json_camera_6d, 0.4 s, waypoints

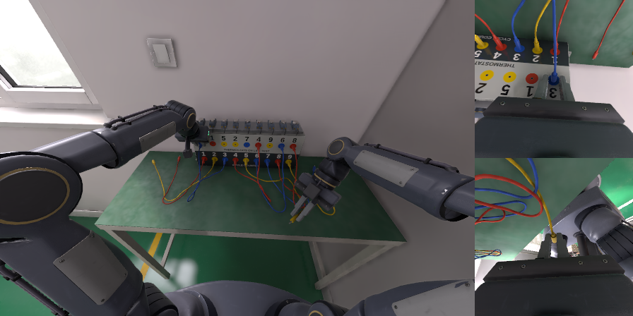R 184 174 483, -46 84 29, 59 53 -61, 11. L -154 -61 652, 2 25 97, -100 -4 4, 22. Base. Camera 1334, 0 -75 -66
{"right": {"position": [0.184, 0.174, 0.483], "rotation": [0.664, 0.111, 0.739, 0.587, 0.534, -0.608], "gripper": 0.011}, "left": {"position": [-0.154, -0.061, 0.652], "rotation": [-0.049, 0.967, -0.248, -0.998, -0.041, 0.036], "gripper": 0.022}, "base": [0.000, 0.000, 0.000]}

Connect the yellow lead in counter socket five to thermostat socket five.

{"right": {"position": [0.139, 0.110, 0.473], "rotation": [0.810, 0.337, 0.480, 0.170, 0.649, -0.742], "gripper": 0.000}, "left": {"position": [-0.202, -0.066, 0.639], "rotation": [-0.001, 0.933, -0.359, -1.000, -0.003, -0.004], "gripper": 0.022}, "base": [0.000, 0.000, 0.000]}
